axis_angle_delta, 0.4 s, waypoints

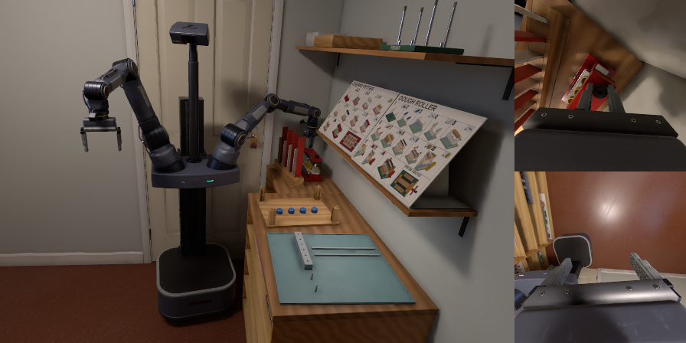R 362 -399 350, 0 0 -100, 0 -100 0, 110. L -130 765 173, 0 1 -100, -34 94 1, 26. Base. Camera 1693 -185 772, -88 29 -37, 29 96 7

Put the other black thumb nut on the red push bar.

right position: 0.0 0.0 0.0; rotation: 0.44 0.90 0.05 0.1
left position: 0.0 0.0 -0.2; rotation: -0.01 0.01 -1.00 21.3; gripper: 1.9
